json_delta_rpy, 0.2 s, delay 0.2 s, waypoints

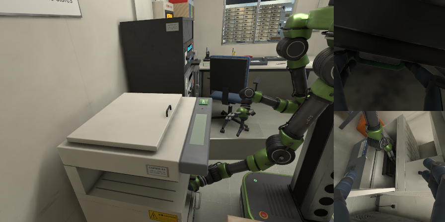R 351 -56 746, 50 76 -41, 51 12 85, 115, tips 0 -67 146, 12 65 147, -12 65 147. L 671 238 551, 99 -2 -10, 1 99 -11, 83, tips 0 34 147, 12 -65 147, -12 -66 146. Camera 472 923 1323, 25 -86 -44, -97 -25 -7

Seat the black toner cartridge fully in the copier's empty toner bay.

{"right": {"position": {"x": -0.7, "y": 0.2, "z": 0.3}, "grip": 0.78, "thumb": {"thumb_x": 0.0, "thumb_y": 8.9, "thumb_z": 0.1}, "index": {"index_x": 0.0, "index_y": -8.7, "index_z": 0.0}, "middle": {"middle_x": 0.0, "middle_y": -8.7, "middle_z": 0.0}}, "left": {"position": {"x": 0.6, "y": 0.0, "z": -3.0}, "rotation": {"roll": -0.1, "pitch": 0.3, "yaw": 0.0}, "grip": 0.55, "thumb": {"thumb_x": 0.0, "thumb_y": -19.3, "thumb_z": -4.1}, "index": {"index_x": 0.0, "index_y": 28.5, "index_z": 2.6}, "middle": {"middle_x": 0.0, "middle_y": -0.3, "middle_z": -0.1}}}
